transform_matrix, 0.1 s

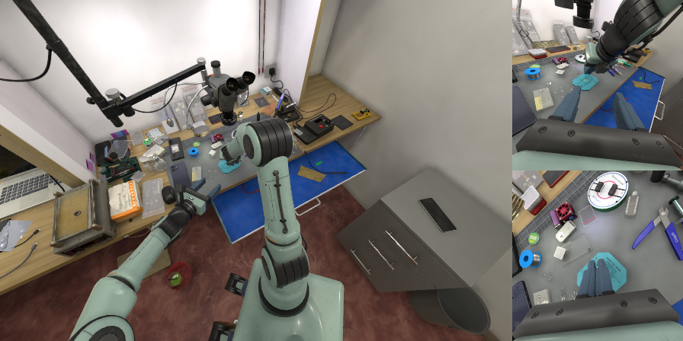R 255 -579 49, 31 -49 -81, -94 -31 -17, 5. L 250 -370 123, -15 -94 -30, -99 16 -1, 60. Camera -23 -69 752, 16 -54 -82, -96 -28 0
right matrix: 0.165 -0.936 0.312 0.255 -0.814 -0.307 -0.493 -0.579 0.557 -0.173 -0.812 0.049; gripper: 0.005
left matrix: -0.054 -0.987 -0.150 0.250 -0.300 0.159 -0.941 -0.370 0.953 -0.006 -0.304 0.123; gripper: 0.060

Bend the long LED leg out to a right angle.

right matrix: 0.184 -0.867 0.463 0.251 -0.854 -0.374 -0.362 -0.575 0.487 -0.329 -0.809 0.064; gripper: 0.007
left matrix: -0.054 -0.987 -0.150 0.250 -0.300 0.159 -0.941 -0.370 0.952 -0.006 -0.305 0.123
